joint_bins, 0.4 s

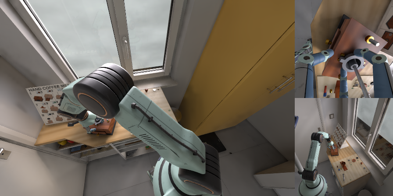R joints -39 42 88 -18 45 85, 469 333 108, 14 -10 -99, 82 -55 17, 56, tips 0 -36 146, 31 18 147, -32 18 147. Torso joints 314. Base. Camera 37 173 733, 57 -31 -76, -48 -88 0

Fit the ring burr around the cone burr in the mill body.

127 128 129 128 128 129 106 128 118 127 143 137 133 113 137 132 128 128 128 128
